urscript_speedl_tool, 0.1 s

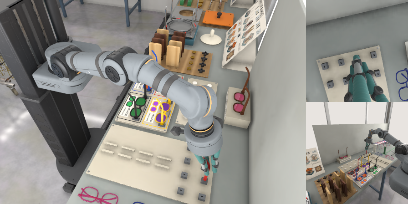R 184 670 353, 26 96 -8, 21 -14 -97, 16. Camera 768, 0 72 70, 100 0 0

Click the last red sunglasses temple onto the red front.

speedl(in_tool([0.000, 0.000, 0.000, -0.02, -0.01, 0.08]), a=5)
rq_move(255)
